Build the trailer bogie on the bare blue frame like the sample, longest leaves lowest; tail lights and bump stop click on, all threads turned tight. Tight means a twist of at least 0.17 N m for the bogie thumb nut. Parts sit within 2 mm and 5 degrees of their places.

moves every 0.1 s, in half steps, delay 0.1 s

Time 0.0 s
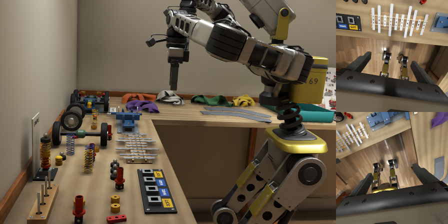C512 R521509617500600500498500600110e563467674 L510538540500600500498500600110e540498476

hold
B504500494
B514500480
B527499463
L495502504 B537498449
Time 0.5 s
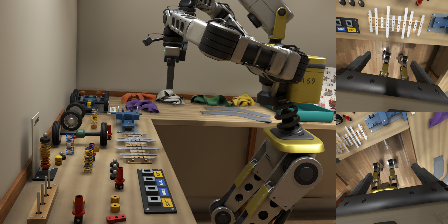C512 R520508620500600500502500600110e563467676 L506538544500600500502500600110e535498478

R497502503 B543498441
B542498440
R501500502 B537498448
B527499462
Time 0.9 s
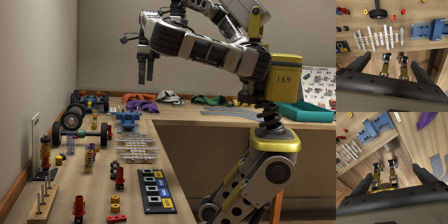C512 R510509639500600500521500598110e564467686 L482538567500600500521500598110e496498498

B514500480
R502498496 B508500494
L503498495 B517500500
B532500501
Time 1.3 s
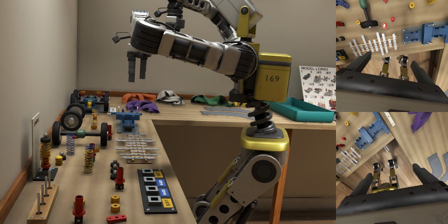C512 R507508643499600500525500597110e561467688 L476538572499600500524500597110e487498503

B545500500
B548500499
B542500499
B528500500
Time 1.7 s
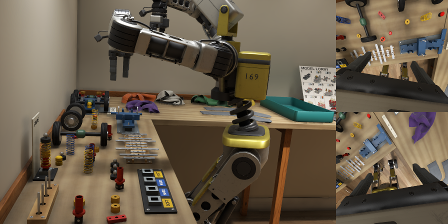C512 R489509647500600500525500597110e547467691 L458538577500600500525500597110e473498506

B511500501
B502500511
B501500527
R497500497 B505500544
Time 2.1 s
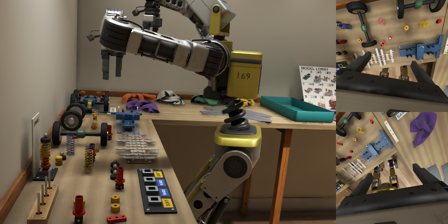C512 R484508647500600500523500597110e538467693 L454538576500600500522500597110e466498507

L496502498 B508500556
B509500563
L500500497 B509500563
B508501557
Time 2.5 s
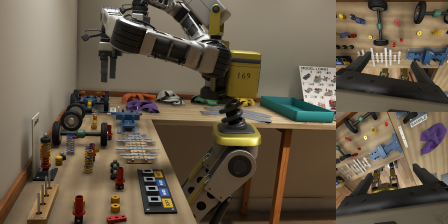C512 R470509633500600500506500600110e518467689 L453538558500600500505500600110e477498494

B507501546
L501500502 B505500530
B502500513
R501500504 L500500506
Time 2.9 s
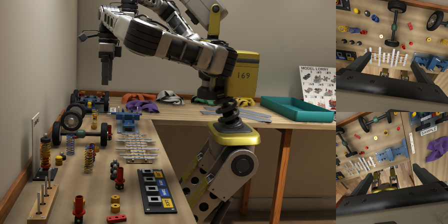C512 R462509621500600500493500600110e500467682 L454538545500600500493500600110e487499483

hold
hold
hold
hold
R501496507500500500460
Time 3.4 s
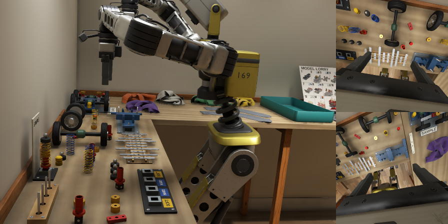C512 R462509622500600500493500600110e500467682 L454538545500600500493500600110e487499483

R500500518500500500460
R499532533500498500460
R498572544500498500460
R499596551500496500500e512550548
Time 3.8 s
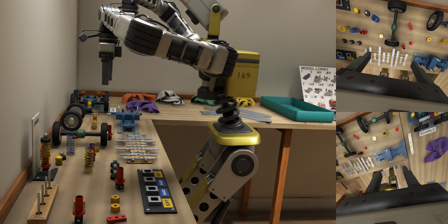C512 R462513627500600500493500600041e502473688 L455538545500600500493500600110e487499483

R499602554e516554549
R499604557500496500500e518560548
R499606557500496500500e519562544
R499604557500496500500
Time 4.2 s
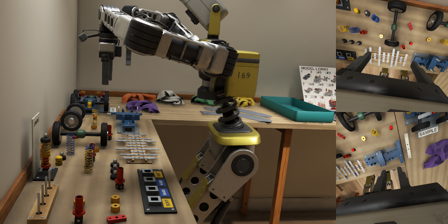C512 R462533637500600500490500600030e504482696 L455538545500600500493500600110e487498483

R499604557500496500500e521572537
R499604557500496500500e522574531
R499604557501496502500e525570526
R499604557501496502500
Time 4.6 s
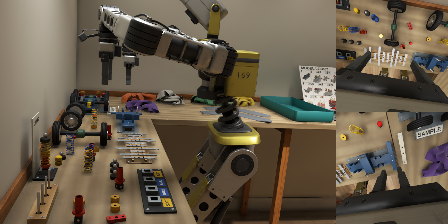C512 R461559651500600500487500599030e511501705 L454538545500600500493500600110e487499483

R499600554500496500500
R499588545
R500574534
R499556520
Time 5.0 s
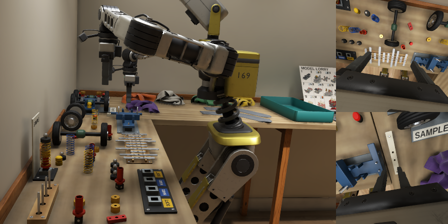C512 R461580662501600500485500599030e515508708 L454538545500600500493500600110e487499483

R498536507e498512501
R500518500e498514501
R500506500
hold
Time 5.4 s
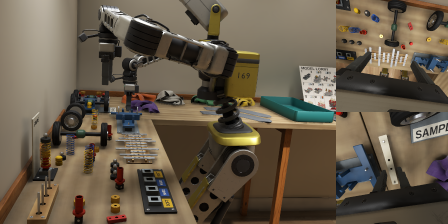C512 R461587664500600500485500599030e514510708 L454538545500600500493500600110e487499483

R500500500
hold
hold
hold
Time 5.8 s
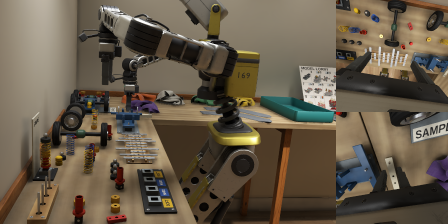C512 R461587664500600500485500599030e514511708 L455538545500600500493500600110e487499483

R496478493
R490456485
R483434475501498502500
R477422464
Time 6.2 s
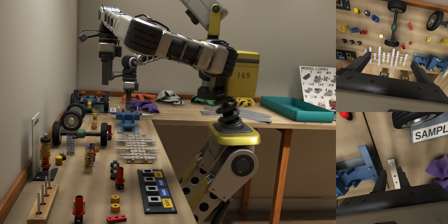C512 R460582662500600500485500599030e514510707 L455538545500600500493500600110e487499483

R466430448500500500500
R457456437
R464506449
R481548472
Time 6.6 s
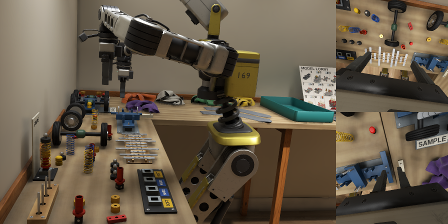C512 R452568650500600500484500599030e501504701 L454538545500600500493500600110e487498483

R494554490
R499540498
R500522500e497498497
Re497494497
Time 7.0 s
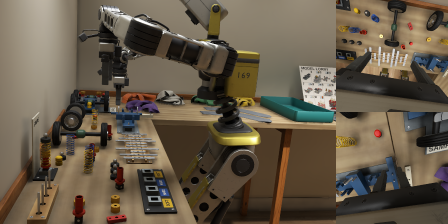C512 R451578648500600500484500599030e498506699 L455538545500600500493500600110e487499483

hold
hold
hold
hold
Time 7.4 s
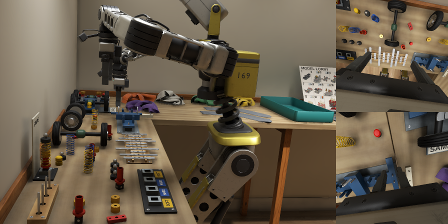C512 R451579648500600500484500599030e498505699 L455538545500600500493500600110e487499483

R501482502
R505460506
R516444513
R528446521
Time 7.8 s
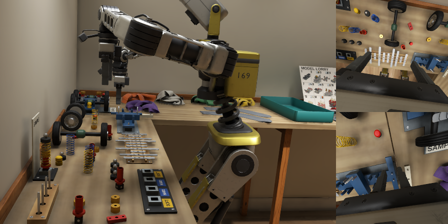C512 R451575649500600500484500599030e500504700 L454538545500600500493500600110e487499483

R547484536
R561528550
R567554553500500497500
R560560549
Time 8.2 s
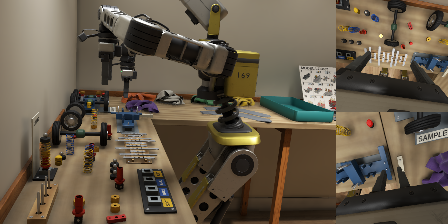C512 R461571656499600500484500599030e512507706 L454538545500600500493500600110e487499483

R550556539
R538548528
R521538516
R508528506
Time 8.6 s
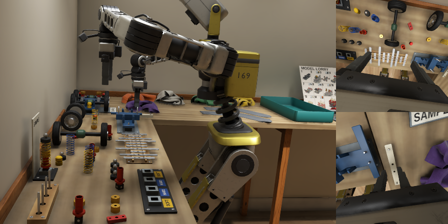C512 R472583665500600500484500599030e525513711 L455538545500600500493500600110e487499483

R501516502
R500506500
hold
hold
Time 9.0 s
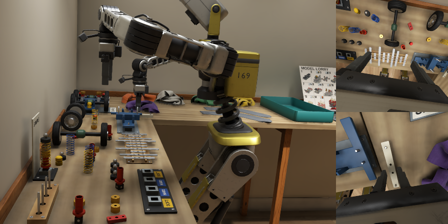C512 R473587665500600500484500599030e526514711 L455538545500600500493500600110e487499483

hold
R500512500
R500524500500502503500
R500530500
R502528499
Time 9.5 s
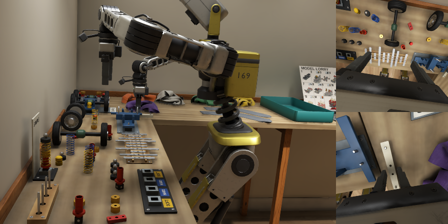C512 R473590665499600500485500599030e525514711 L454538545500600500493500600110e487499483

R502518499
hold
hold
hold
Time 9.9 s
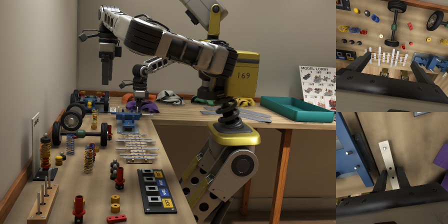C512 R473593665499600500485500599030e524514710 L455538545500600500493500600110e487499483

R498498501500500500470
hold
R500500500
hold
R500488500
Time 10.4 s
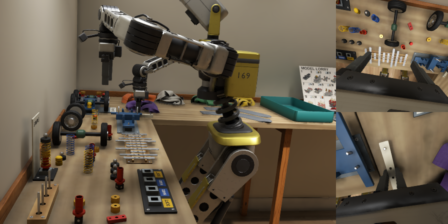C512 R473593665499600500485500599019e524514710 L455538545500600500493500600110e487499483

R499464498
R499436496
R496412493
R491400484
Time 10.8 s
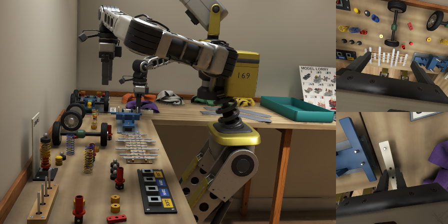C512 R473583665499600500485500599019e527514711 L455538545500600500493500600110e487499483

R484398469
R472434445
R456496422e403462470
R455542420e397472460
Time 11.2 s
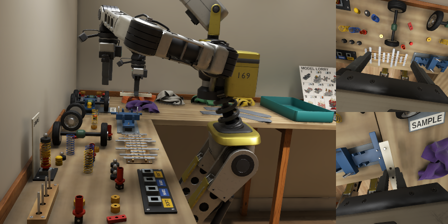C512 R469566658499600500485500599019e520510709 L455538545500600500493500600110e487499483

R466562439e421492463
R482562463e452502475
R493550485e477506488
R497530497e492506497
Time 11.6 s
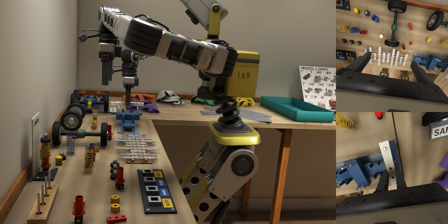C512 R461578644500600500485499599019e502507702 L454538545500600500493500600110e487498483

R500516500e499504498
Re500504500
hold
hold
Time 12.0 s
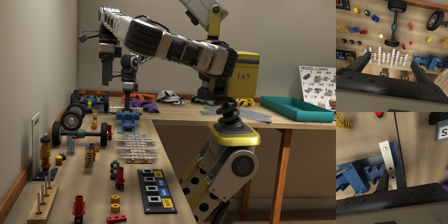C512 R461582644499600500485500599019e501508702 L454538545500600500493500600110e487499483

hold
hold
hold
R499500517499500498500
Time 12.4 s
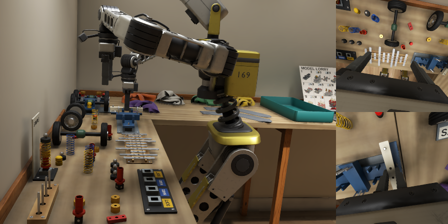C512 R461581644499600500485500599019e501508702 L455538545500600500493500600110e487498483

R496502530
R498504523
R501504507502500499500
R500508500
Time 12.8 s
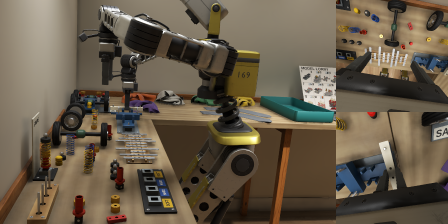C512 R461582648500600499485501599019e504508703 L455538545500600500493500600110e487498483

R500512500
R500514500
R500514500
R500508500
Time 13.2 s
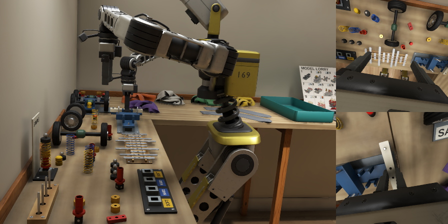C512 R461585648501600500485500599019e504509703 L455538545500600500493500600110e487498483

R500502500
hold
hold
R500502500500500500511
hold
